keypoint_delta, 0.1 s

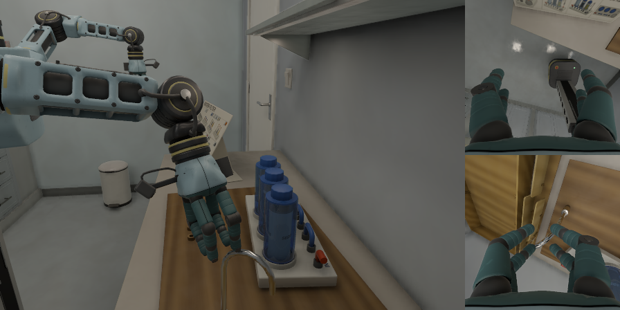R -21 268 382, 29 91 -30, -35 39 85, 23, tips 18 -19 132, 19 20 131, -19 19 131, -19 -20 131. L -385 145 1246, 0 100 0, 44 0 -90, 112, tips 19 66 131, 19 -66 131, -19 -66 131, -19 66 131. Base. Camera 470, 0 32 95, 100 0 0

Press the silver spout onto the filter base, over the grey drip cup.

R458535527554451475524478443i500500500m500500500r500500500 L500500500500500500500500500 B500500500
